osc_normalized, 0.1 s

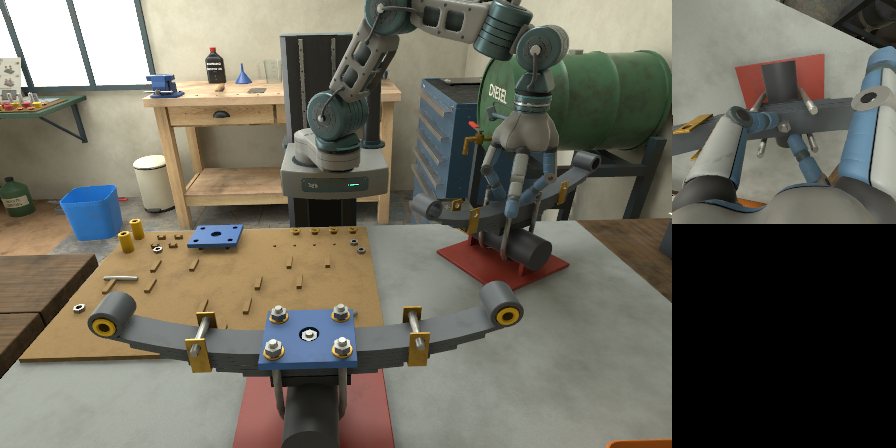R 480 391 159, 0 0 -100, 42 91 0, 25, tips 0 -23 158, 123 0 139, 0 21 157, -124 0 139. Base. Camera 1216 36 487, -89 1 -46, 2 100 -2

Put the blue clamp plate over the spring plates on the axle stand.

[0.002, 0.003, 0.050, 0.000, 0.000, 0.000, 0.72, 0.000, 0.007, -0.004, 0.000, 0.000, 0.000, 0.000, 0.000, 0.000, 0.000, 0.000, 0.000, 0.000, 0.000, 0.000]
